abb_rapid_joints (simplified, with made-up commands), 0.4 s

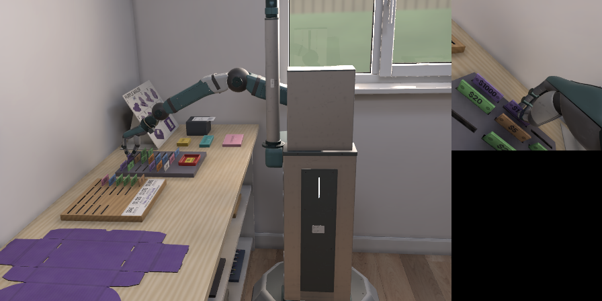R joints -89 61 56 16 0, 55 797 52, 0 17 -98, 1 98 17, 0, tips 15 39 124, 24 53 125, 6 53 125. Torso joints 532. Base. Camera -1861 97 698, 94 14 -31, 13 -99 -4
MoveAbsJ [-89.3,61.3,55.7,16.0,0.2], v10, fine, tool0;
g_MoveTo 0.0;
Set_thumb [15.2,38.7,123.8];
Set_index [23.8,53.4,125.5];
Set_middle [6.5,53.1,124.9];
Set_torso [532.4];
Set_base [0.0,0.0,0.0];

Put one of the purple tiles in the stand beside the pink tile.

MoveAbsJ [-87.6,64.9,41.0,29.6,-3.3], v150, fine, tool0;
Set_thumb [15.4,44.1,122.1];
Set_index [23.0,50.1,124.7];
Set_middle [6.2,49.5,123.7];
Set_base [0.1,0.0,0.0];
